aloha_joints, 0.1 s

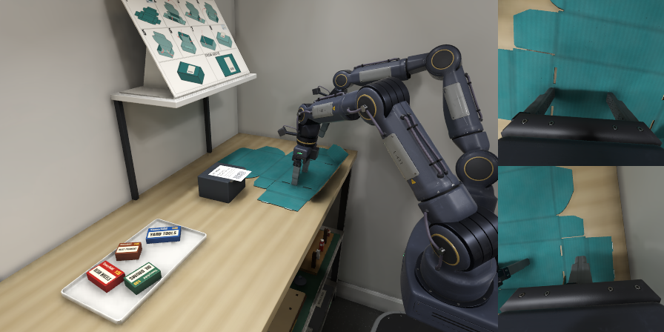R joints -1 28 -2 76 -15 60 -2, 582 -265 95, 27 9 -96, 7 -99 -8, 0. L joints -34 54 -8 66 -16 65 44, 556 -34 16, 11 2 -99, 14 -99 0, 100. Torso joints 373. Base. Camera 108 912 528, 52 -74 -42, -82 -57 -1
[-0.594, 0.939, -0.141, 1.160, -0.286, 1.141, 0.761, 0.91, -0.011, 0.489, -0.042, 1.331, -0.254, 1.046, -0.030, 0.00, 0.373, 0.000, 0.000, 0.000]

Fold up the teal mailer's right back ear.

[-0.581, 0.951, -0.138, 1.183, -0.286, 1.107, 0.752, 0.92, 0.005, 0.663, -0.057, 1.113, -0.275, 1.094, -0.060, 0.00, 0.371, 0.000, 0.000, 0.000]
